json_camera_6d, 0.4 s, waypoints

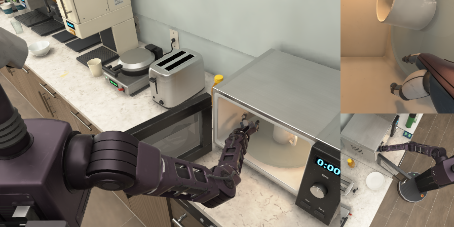R 288 5 1148, -8 -76 65, 78 36 52, 63, tips 14 41 101, 20 108 94, 1 125 88, -11 63 102, -23 59 91. Camera 896, -10 -76 -64
{"arm": {"position": [0.288, 0.005, 1.148], "rotation": [0.627, -0.541, -0.561, 0.775, 0.363, 0.517], "gripper": 0.063, "thumb": [0.014, 0.041, 0.101], "index": [0.020, 0.108, 0.094], "middle": [0.001, 0.125, 0.088], "ring": [-0.011, 0.063, 0.102], "little": [-0.023, 0.059, 0.091]}}

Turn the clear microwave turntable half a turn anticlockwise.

{"arm": {"position": [0.264, 0.047, 1.112], "rotation": [0.647, -0.531, -0.547, 0.759, 0.381, 0.528], "gripper": 0.067, "thumb": [0.014, 0.041, 0.102], "index": [0.021, 0.109, 0.093], "middle": [0.000, 0.130, 0.083], "ring": [-0.011, 0.063, 0.102], "little": [-0.023, 0.059, 0.091]}}
